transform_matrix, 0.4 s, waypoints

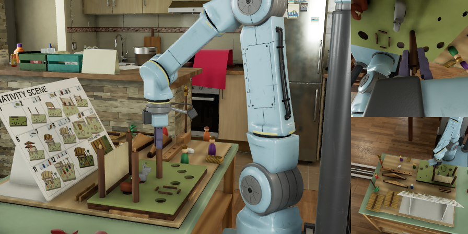R 369 -110 135, 0 0 -100, 50 -87 0, 16. Base. Camera 4 922 446, 29 -93 -21, -96 -30 0
matrix: 0.868 0.497 0.000 0.369 0.497 -0.868 0.003 -0.110 0.001 -0.003 -1.000 0.135; gripper: 0.016
base: 0.000 0.000 0.000

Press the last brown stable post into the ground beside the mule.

matrix: 0.868 0.496 0.001 0.369 0.496 -0.868 0.001 -0.110 0.002 -0.001 -1.000 0.123; gripper: 0.000
